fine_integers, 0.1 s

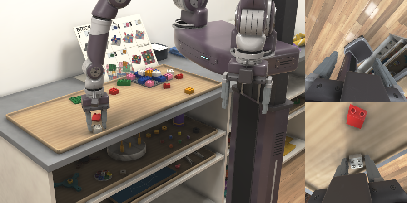R 440 -200 30, 0 0 -100, -99 12 0, 44. L 188 337 280, 1 1 -100, 71 -71 0, 94. Base. Camera 837 1161 742, -38 -83 -40, -91 42 -1
43985,-20043,2978,-20828,23483,19,4443,18845,33715,28008,-28986,-12033,-141,9400,0,0,0

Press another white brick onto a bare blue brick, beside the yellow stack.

43977,-20016,2718,-20840,23450,-9,4443,18816,33712,28007,-28984,-12031,-158,9400,-15,-1,0
